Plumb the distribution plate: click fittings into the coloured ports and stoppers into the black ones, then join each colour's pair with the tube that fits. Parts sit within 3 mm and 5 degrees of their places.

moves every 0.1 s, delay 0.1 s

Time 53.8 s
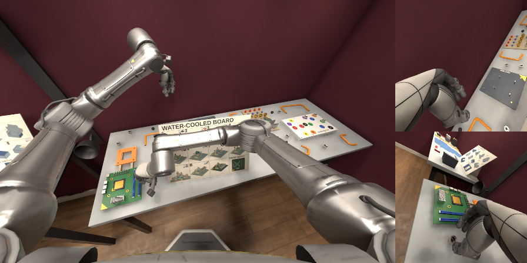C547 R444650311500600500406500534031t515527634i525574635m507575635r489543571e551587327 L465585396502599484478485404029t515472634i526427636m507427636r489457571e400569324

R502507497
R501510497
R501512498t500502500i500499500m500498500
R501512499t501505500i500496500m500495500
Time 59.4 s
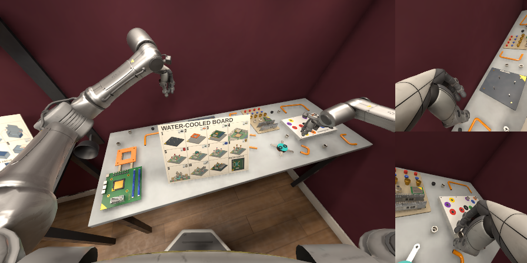C547 R657638379499600500565501576010t516535634i526560635m506564635r489547560e645555277 L464585396502599484478485404029t515472634i526427636m507427636r489457571e398569324

R540507527500512499500t499512496
R534508525501511498500t499512496
R523511517501507498500t499512496
R511512509501504499500t499511497
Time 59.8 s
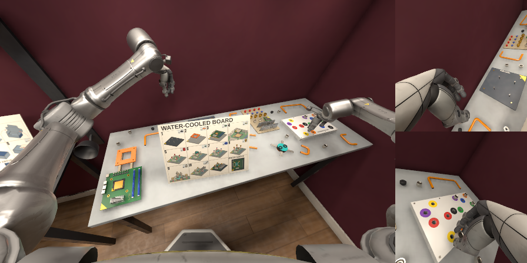C547 R673643389499600499576501566010t516535634i526560635m506564635r489547560e636564290 L464585396502599484478485404029t515472634i526427636m507427636r489457571e398568324

R504508503t499511497
Rt499511497
Rt499512496
Rt499512496
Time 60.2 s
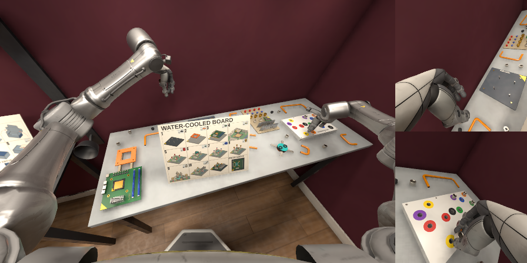C547 R674645390499600500577501564010t516535634i526560635m506564635r489547560e635566292 L464585396502599484478485404029t515472634i526427636m507427636r489457571e398569324

Rt499512496
Rt499511497
R497498499t499511497
R496497500t499511497
Rt499512496
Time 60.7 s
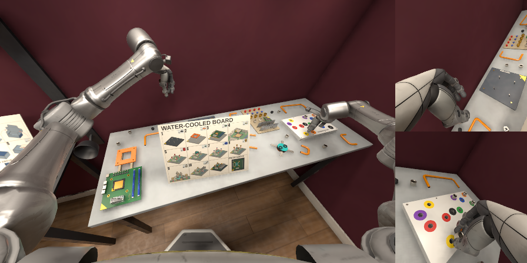C547 R674645390500600500577500564010t516535634i526560635m506564635r489547560e635566292 L464585396502599484478485404029t515472634i526427636m507427636r489457571e398569324

Rt499512496
R498498498t499512496
Rt498511497
R499499498500500499500t498511497
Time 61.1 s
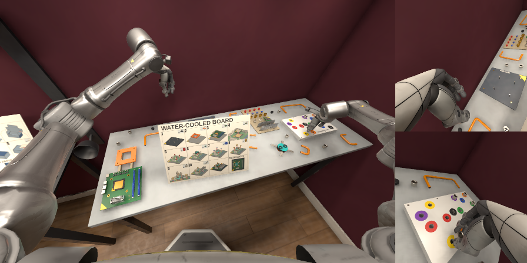C547 R673645390500600500577500564010t516535634i526560635m506564635r489547560e635566293 L464585396502599484478485404029t515472634i526427636m507427636r489457571e398569324

R499504498501500495500t498511497
R498508498501500493500t498512497
R498509498t498512497
R499508498t498512496
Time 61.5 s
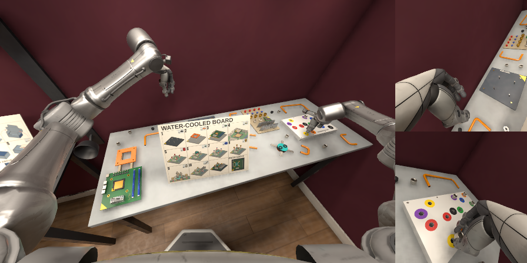C547 R674648390506600501576495564010t516535634i526560635m506564635r489547560e634567293 L464585396502599484478485404029t515472634i526427636m507427636r489457571e398569324

R499507498500500499500t498512496
R499505499t498512496
R499503499t498511496
R499503498t498511496
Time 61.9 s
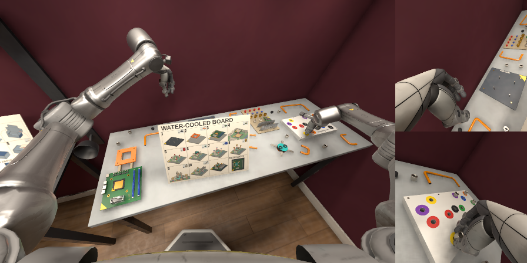C547 R674651390507600501576494564010t516535634i526560635m506564635r489547560e633569294 L464585396502599484478485404029t515472634i526427636m507427636r489457571e398569324

R499502498t498511497
Rt498512497
R499499498t498512497
Rt498512497
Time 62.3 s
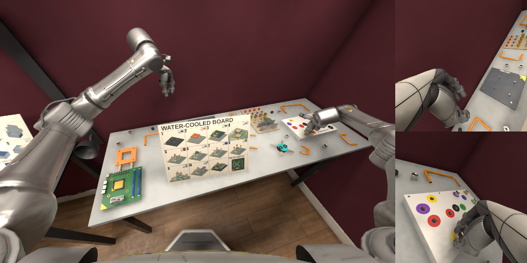C547 R674652390507600501576494564010t516535634i526560635m506563634r489547560e633569294 L464585396502599484478485404029t515472634i526427636m507427636r489457571e399569324

Rt498512497
Rt498511497
R499500499500499500500t498508497i499495498m500497499
R499500499500497500500t499502500i500499500m500499500
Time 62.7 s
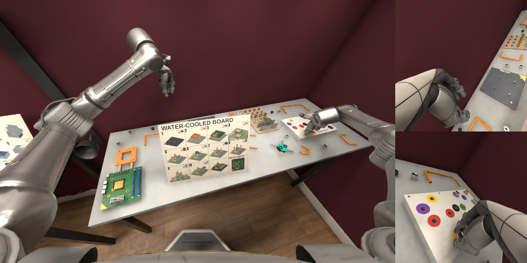C547 R674652390507600501576495564010t516535634i526560635m506564634r489547560e633569294 L465585396502599484478485404029t515472634i526427636m507427636r489457571e399569324

R499500498500496500500t500499500i500501500m500501500
hold
Rt500499500i500501500m500501500
R499499499t500498500i500501500m500501500
